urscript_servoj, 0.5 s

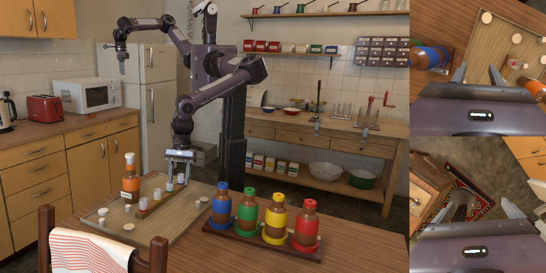R joints -26 142 30 93 -78 45 123, 488 -337 494, 0 0 -100, 0 -100 0, 110. L joints 66 94 -92 101 -57 -18 -26, 368 555 171, 14 24 -96, 85 -52 0, 51. Torso joints 849. Base. Camera 613 1502 646, -33 -90 -29, -94 33 3
servoj([-0.4513, 2.4787, 0.5149, 1.6215, -1.3667, 0.7795, 2.1521]) # right
rq_move(0) # right
servoj([1.1551, 1.6353, -1.6112, 1.7587, -0.9968, -0.3103, -0.4602]) # left
rq_move(136) # left
set_torso([0.849])
set_base([0.000, 0.000, 0.0000])

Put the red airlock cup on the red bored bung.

servoj([-0.4502, 2.4778, 0.5149, 1.6230, -1.3672, 0.7792, 2.1524]) # right
servoj([1.1102, 1.4628, -1.6175, 1.6512, -0.8633, -0.2963, -0.7749]) # left
set_base([0.000, 0.000, 0.0001])
